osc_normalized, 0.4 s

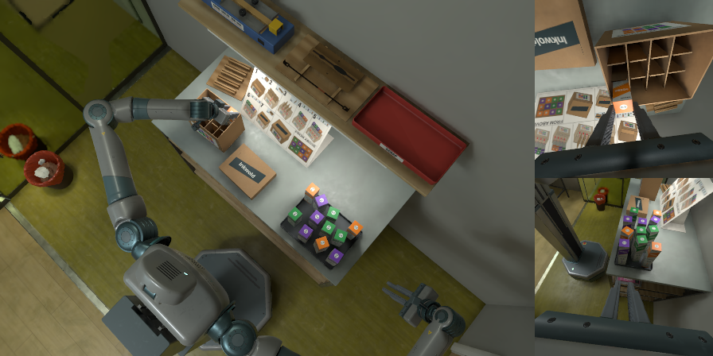R 524 -508 263, -2 57 -82, 100 4 0, 16. L 663 408 199, 50 2 -86, -5 100 0, 41. Base. Camera 275 -261 1723, 17 22 -96, 68 -74 -5

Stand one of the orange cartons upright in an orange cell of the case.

[0.000, 0.000, 0.000, 0.000, 0.000, 0.000, 0.75, 0.003, 0.002, -0.035, 0.000, 0.016, 0.000, 0.13, 0.000, 0.000, 0.000]
